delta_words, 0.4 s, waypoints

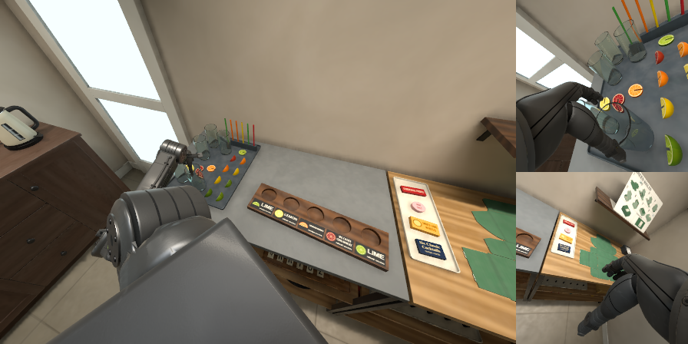R 508 275 -160, 0 100 0, 76 0 64, 81, tips 13 -10 103, 18 89 104, 3 90 105, -11 90 102, -24 88 86. L -305 568 544, 0 100 0, 29 0 -96, 81, tips 13 9 104, 20 -86 105, 5 -88 105, -8 -33 55, -18 -33 50. Base. Head 50 48. Camera 1586, 0 74 67, 100 0 0

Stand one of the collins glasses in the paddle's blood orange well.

R right 0 L down 27 away 1 tipright 1 close 15t500489501i500506500m500510500r500500501l500500501 B500500500
